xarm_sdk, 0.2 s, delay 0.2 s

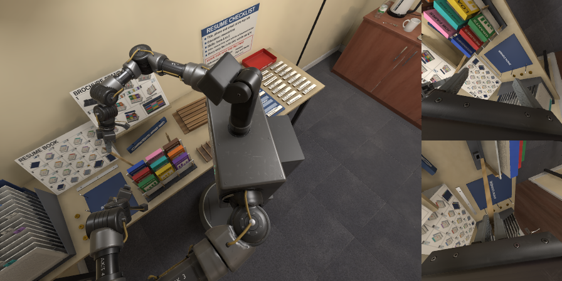R 631 -188 335, 30 41 -86, -47 85 24, 11. L 532 74 356, 34 -45 -83, 44 85 -28, 98. Base. Camera 158 306 1184, -3 -49 -87, -99 12 -3
right.set_servo_cartesian([630.7, -188.2, 334.9, 164.4, 26.7, -158.4])
right.set_gripper_position(83)
left.set_servo_cartesian([531.6, 73.5, 356.0, -161.5, 29.1, 161.8])
left.set_gripper_position(755)
base.move(0.0, 0.0, 0.0)

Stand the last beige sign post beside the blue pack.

right.set_servo_cartesian([631.3, -188.5, 282.0, 164.4, 26.8, -158.4])
right.set_gripper_position(0)
left.set_servo_cartesian([532.0, 73.7, 355.8, -161.4, 29.1, 161.9])
